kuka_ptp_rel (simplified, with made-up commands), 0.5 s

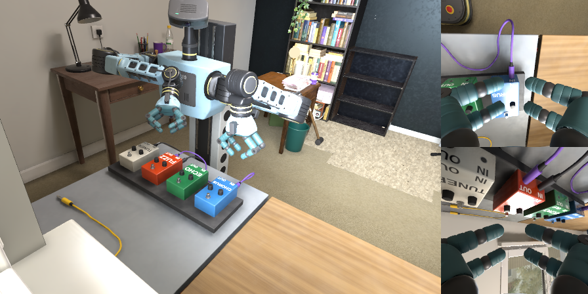R joints 104 -4 -89 108 50 -75 -6, 388 212 880, 64 49 -60, -61 79 0, 24, tips 19 -20 109, 19 20 109, -19 20 109, -19 -19 109. L joints 102 97 -75 112 -88 116 105, 337 487 881, 1 12 -99, -3 99 12, 23, tips 19 20 109, 19 -20 109, -19 -20 109, -19 20 109. Torso joints 474. Base. Camera 944 855 1324, -70 -51 -50, -62 78 6

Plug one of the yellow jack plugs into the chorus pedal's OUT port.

R: PTP_REL {A1 -0.09, A2 0.72, A3 0.03, A4 0.63, A5 -0.09, A6 0.14, A7 0.06}
R: GRIP(23.8)
L: PTP_REL {A1 0.05, A2 -0.47, A3 0.14, A4 0.23, A5 0.10, A6 0.31, A7 0.67}
L: GRIP(23.2)
SET_base({forward 16.9, left -38.2, turn_left 1.11})
